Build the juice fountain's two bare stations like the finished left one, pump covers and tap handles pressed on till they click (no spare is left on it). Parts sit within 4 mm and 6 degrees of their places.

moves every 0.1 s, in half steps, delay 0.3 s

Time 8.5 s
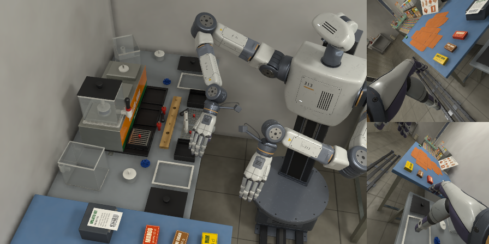C546 R524820516489597478463476410096t515488623i521606624m504606625r487607622l472604602e523752626 L562806461500600500550500587096t515512623i521394624m504394625r487393622l472396602e653784469

R473494564512510492500e520596546
R475496574513508494500e528588549
R478502579514506493500e532580545
R481504582514504491500e536566543
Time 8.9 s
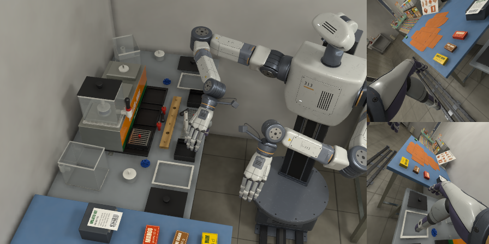C546 R520817523490598483456480412096t515488623i521606624m504606625r487607622l472604602e522775635 L562806461500600500550500587096t515512623i521394624m504394625r487393622l472396602e653784469

R485502576512502492500e536554538
R489504570512502492500e532544531
R494504558510500493500e527532525
R495502546506500495500e524520522
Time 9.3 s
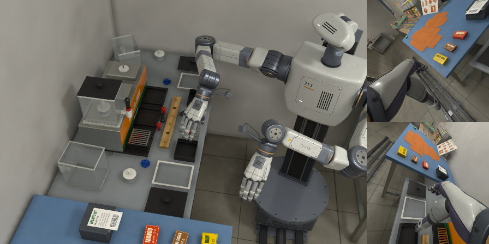C546 R516817538495600492451490413096t515488623i521606624m504606625r487607622l472604602e529791644 L562806461500600500550500587096t515512623i521394624m504394625r487393622l472396602e653784469

R498502532505500497500e516514515
R499500516
R500500504502500499500
hold
